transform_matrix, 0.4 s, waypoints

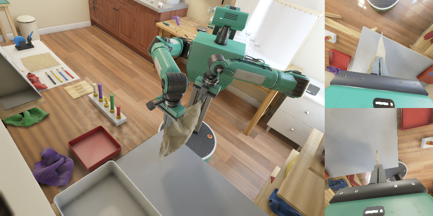R 765 -90 1133, -5 2 -100, -42 -91 0, 2. L 570 6 1133, 9 -7 -99, 18 98 -6, 2. Base. Camera 1327 8 1727, -72 -17 -67, -35 93 14
right matrix: 0.904 -0.424 -0.046 0.765 -0.424 -0.906 0.016 -0.090 -0.048 0.005 -0.999 1.133; gripper: 0.002
left matrix: -0.980 0.178 0.087 0.570 0.172 0.982 -0.072 0.006 -0.099 -0.055 -0.994 1.133; gripper: 0.002
base: 0.000 0.000 0.000

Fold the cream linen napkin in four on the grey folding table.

right matrix: 0.905 -0.423 -0.046 0.767 -0.423 -0.906 0.015 -0.090 -0.048 0.006 -0.999 1.133; gripper: 0.000
left matrix: -0.917 0.391 0.078 0.571 0.388 0.920 -0.044 0.005 -0.088 -0.010 -0.996 1.132; gripper: 0.000
